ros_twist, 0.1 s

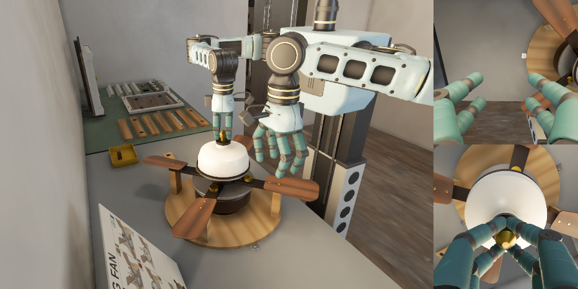R 388 -18 265, 0 0 -100, 51 86 0, 0, tips 19 -6 132, 19 7 132, -19 7 132, -19 -7 131. L 413 281 330, 0 0 -100, -1 -100 0, 54, tips 18 35 131, 19 -36 131, -19 -35 131, -19 35 131. Base. Camera 744 684 631, -38 -80 -46, -90 43 -1

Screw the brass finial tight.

right_twist: {linear: {x: 0.000, y: 0.000, z: 0.000}, angular: {x: -0.01, y: -0.04, z: -2.02}}
right_gripper: {position: 0.000}
right_thumb: {thumb_x: 0.003, thumb_y: 0.044, thumb_z: -0.033}
right_index: {index_x: 0.000, index_y: -0.063, index_z: -0.051}
right_middle: {middle_x: 0.000, middle_y: -0.065, middle_z: -0.057}
right_ring: {ring_x: 0.000, ring_y: 0.062, ring_z: -0.055}
left_twist: {linear: {x: 0.000, y: 0.000, z: 0.000}, angular: {x: 0.00, y: 0.00, z: 0.00}}
left_gripper: {position: 0.055}
left_thumb: {thumb_x: 0.000, thumb_y: 0.000, thumb_z: 0.000}
left_index: {index_x: 0.000, index_y: 0.000, index_z: 0.000}
left_middle: {middle_x: 0.000, middle_y: 0.000, middle_z: 0.000}
left_ring: {ring_x: 0.000, ring_y: 0.000, ring_z: 0.000}
cmd_vel: {linear: {x: 0.000, y: 0.000}, angular: {z: 0.00}}
